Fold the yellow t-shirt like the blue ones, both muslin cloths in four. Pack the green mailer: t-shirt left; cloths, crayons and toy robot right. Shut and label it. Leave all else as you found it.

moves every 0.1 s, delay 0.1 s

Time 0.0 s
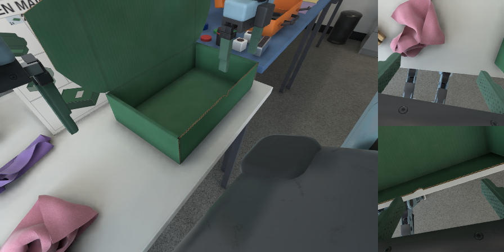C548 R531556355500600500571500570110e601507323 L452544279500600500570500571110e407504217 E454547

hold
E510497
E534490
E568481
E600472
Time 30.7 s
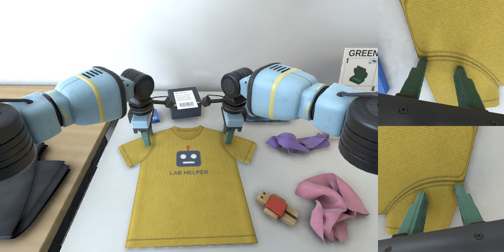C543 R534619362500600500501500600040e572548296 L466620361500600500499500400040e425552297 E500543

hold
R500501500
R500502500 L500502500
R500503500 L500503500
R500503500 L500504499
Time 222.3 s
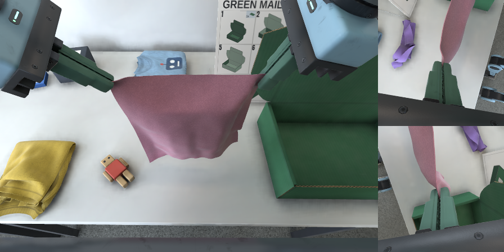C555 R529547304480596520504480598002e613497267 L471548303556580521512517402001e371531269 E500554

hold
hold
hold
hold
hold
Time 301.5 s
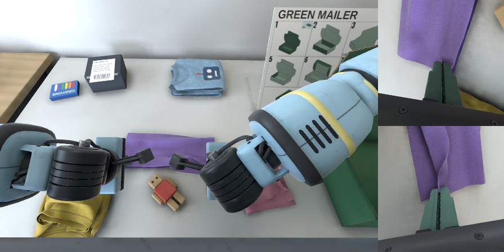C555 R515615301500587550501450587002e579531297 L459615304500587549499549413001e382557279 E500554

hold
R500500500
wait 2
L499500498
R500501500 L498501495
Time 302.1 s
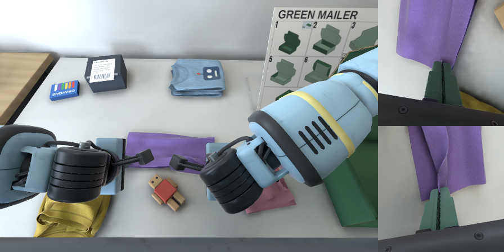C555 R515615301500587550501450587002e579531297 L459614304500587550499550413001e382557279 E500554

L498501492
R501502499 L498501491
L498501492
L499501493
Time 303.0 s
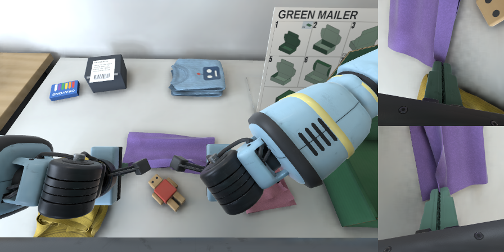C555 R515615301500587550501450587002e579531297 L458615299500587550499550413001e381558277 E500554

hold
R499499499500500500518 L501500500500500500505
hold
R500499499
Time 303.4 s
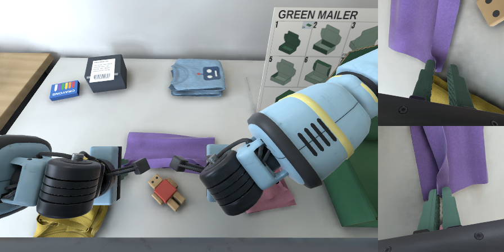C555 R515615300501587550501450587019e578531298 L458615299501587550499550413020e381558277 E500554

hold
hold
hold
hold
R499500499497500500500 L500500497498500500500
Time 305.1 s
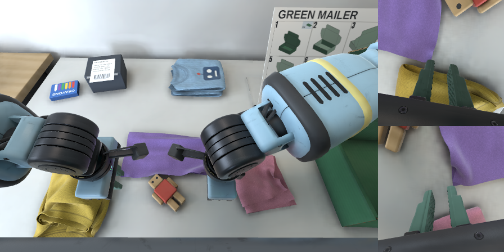C555 R515609288500599511504489599020e586528295 L458609289500599510501510401020e381550278 E500554

R505484499498507500503 L500485500498492499503
R507485500498508500500e509489495 L499487501499490499500
R508486500498508501500e511490494 L497488503499489499500
R510487499498509501500e513490493 L497488504499489499500
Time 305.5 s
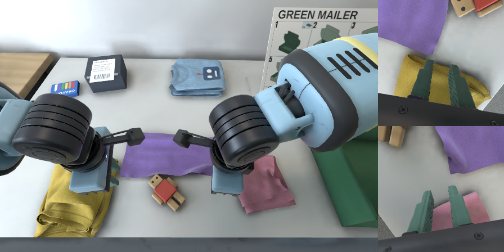C555 R518603288500600508515492598023e591524293 L457603289500600508516508402023e380548278 E500554

R512487499498509500500e514493493 L498489505499489499500
R514488500499508500500e516495492 L497490506499490500500
R514488500499507501503 L496490508499490500500
R514491499499507500500 L496493507499491499503
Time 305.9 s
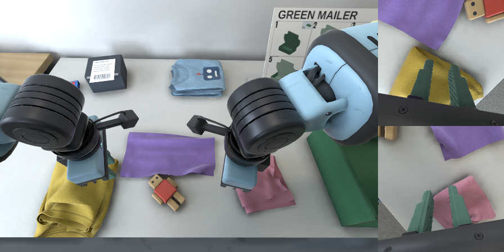C555 R523598288500600507526493596023e596521290 L456599291500600507529506405023e379546278 E500554

R513492500499506500500 L497495506500492499500
R510494500499505500500 L497497505500494500500
R508496500499504500500 L498497504499495500500
R504498500 L499498503
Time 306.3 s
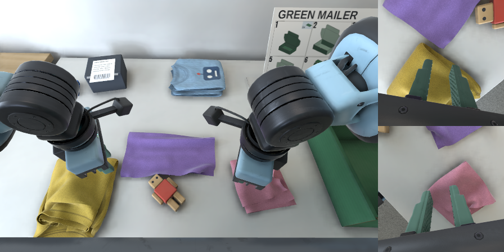C555 R528594288500600505535495594026e603520286 L455596294500600506540505409026e378545277 E500554

hold
R500500500
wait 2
L500500502500498500500
L500500504500495499500
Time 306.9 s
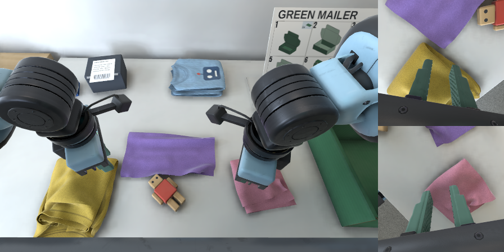C555 R529594288500600505535495593026e603520286 L455596294500600505541505409026e378545277 E500554

L500500506499492499500
L501501507499490499500
L501501509499488499500e502498502
L501502510499487499503e502499502
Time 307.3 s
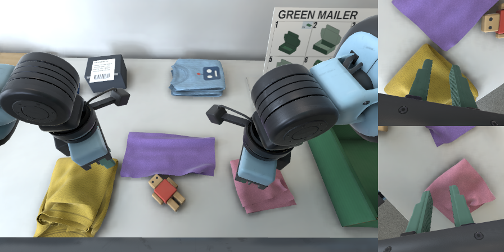C555 R529594288500600505535495593026e603520286 L455596297501600504551503414026e379545278 E500554

L501502510498486498500e503499502
L501502510498485498500e501501501
L501502510499485498500
L501503509499486498500
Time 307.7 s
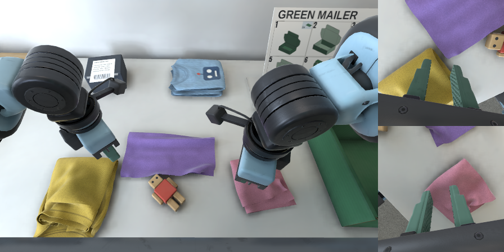C555 R529594288500600505535495593026e603520286 L456597302503600502570500429029e380545278 E500554

L501504509498486498500
L502504508498485499500
L502504508499485499500
L501504508499486499500
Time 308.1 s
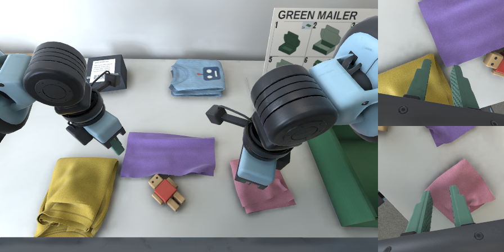C555 R529594288500600505535495593026e603520286 L456599305504600500584496446029e381547279 E500554

L501506507499486499500
L501509506499485499503
L501511506499485499500
L502512506499485499500
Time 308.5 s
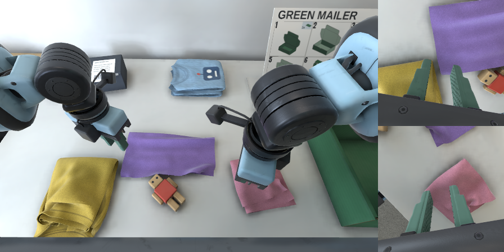C555 R529594288500600505535495593026e603520286 L457602308506600500594494466032e381549280 E500554

L502513506499486499500
L502514505499486499500e501504501
L502513505500488499500
L501511504500490499500
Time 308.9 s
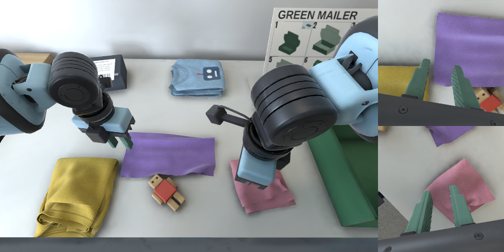C555 R529594288500600505535495593026e603520286 L458607310507600500599493485032e382551280 E500554

L501509503500492499500
L501508502500493499500
hold
hold
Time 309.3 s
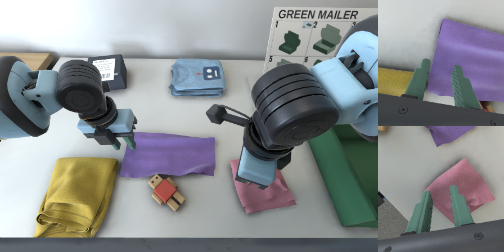C555 R529594288500600505535495593026e603520286 L458611312509600500600491499032e383553280 E500554

hold
L500502500
L500504500
L500507500
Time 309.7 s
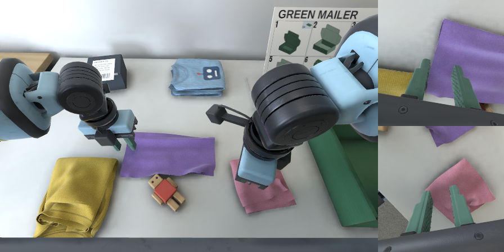C555 R529594288500600505535495593026e603520286 L458612312509600501600491498032e382554280 E500554

L501508500499500500500
L501509500
L501509500
L501507500
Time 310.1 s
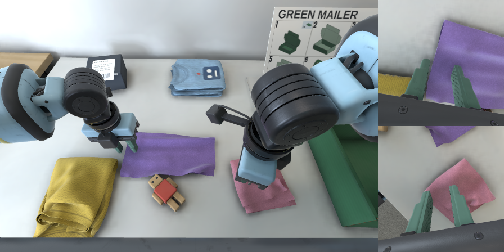C555 R529594288500600505535495593026e603520286 L458616312509600500600491499032e383555280 E500554

L501505500
hold
hold
hold
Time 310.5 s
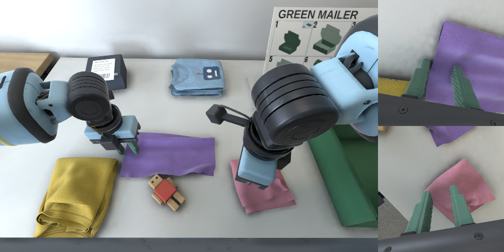C555 R529594288500600505535495593026e603520286 L459617312509600500600491499032e383556280 E500554

L500501499
L500502500
L500502500
L500502500
L500502500
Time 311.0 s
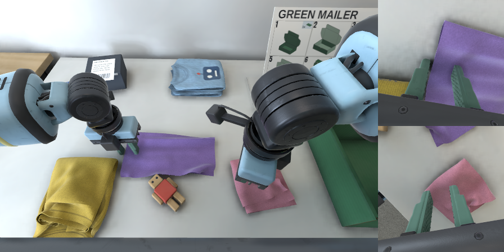C555 R529594288500600505535495593026e603520286 L459618312509600500600491499032e383556280 E500554

L500502500
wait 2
L501502500500500500495
L502502500
L503502500500500500491
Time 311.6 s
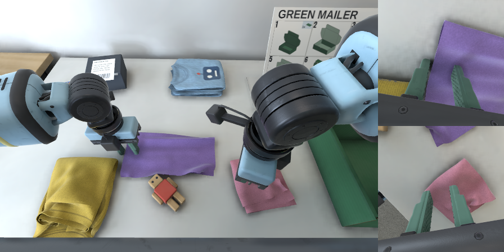C555 R529594288500600505535495593026e603520286 L459618312508600500600492499031e384557280 E500554

L503501500
L503501500500500499494
L503501500
L503501500500500500494
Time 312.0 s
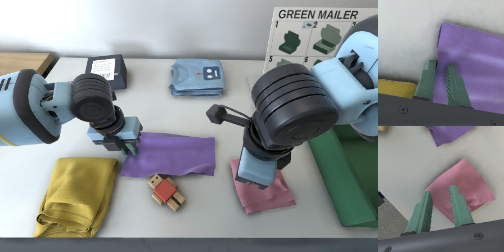C555 R529594288500600505535495593026e603520286 L460618312508600500600492499017e384557281 E500554

hold
L502502500500500500496
L502502500
L502502500
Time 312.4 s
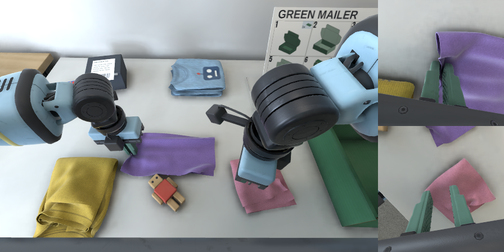C555 R529594288500600505535495593026e603520286 L461618312509600500600491499006e385557281 E500554

L502502500
L502502500
hold
hold
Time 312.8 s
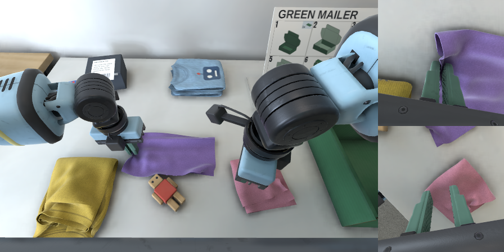C555 R529594288500600505535495593026e603520286 L462618312509600500600491499006e386557281 E500554

hold
L500497499499500501500
L500492499499500502500
L500487500500500503495
L499484501500500503500
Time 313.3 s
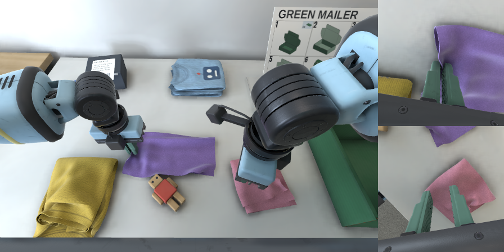C555 R529594288500600505535495593026e603520286 L462616312507600499600493499005e386556282 E500554

L499480501500500504500
L500478501500499505500
L501478501500500505500
L502479501499500505500
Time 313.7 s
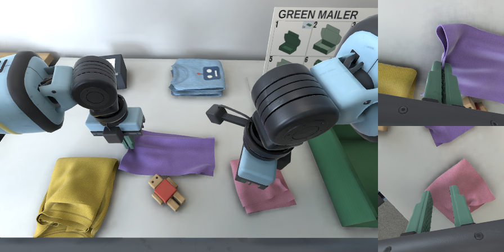C555 R529594288500600505535495593026e603520286 L462607312500600500600500499002e389551285 E500554

L503481502499500505500
L505483502500500505500e511486509
L505487501500500504500
L504490501500500503500
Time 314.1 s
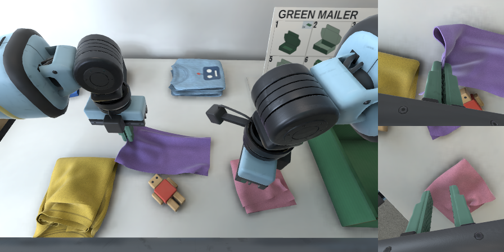C555 R529594288501600505535495593026e603520286 L463600313494600499600506499002e393547288 E500554

hold
hold
L500500500
hold
hold
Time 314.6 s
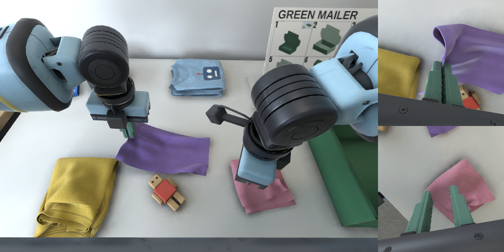C555 R529594288500600505535495593026e603520286 L464597313491600499600509499002e395545290 E500554

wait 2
R506498501 L505498500500500501500
R513495501501499500500 L510495500500501502500
R519492501502498500500 L515493500500501503500
R523491501502497500500 L518493500500501504500
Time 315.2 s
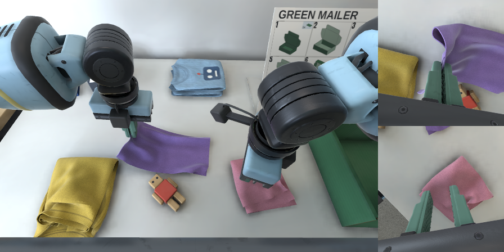C555 R531593288500600505535495594026e607519284 L466596313490600500600510499002e397545291 E500554

R527489501501496500500e529496477 L522493500500501505500
R531487501502496500500e532497471 L525493500500502505500e530486512
R534486502502496500500e533500468 L527495499500503505500e532481512
R534486502502496500500e532503466 L527496498500503505500e534484510
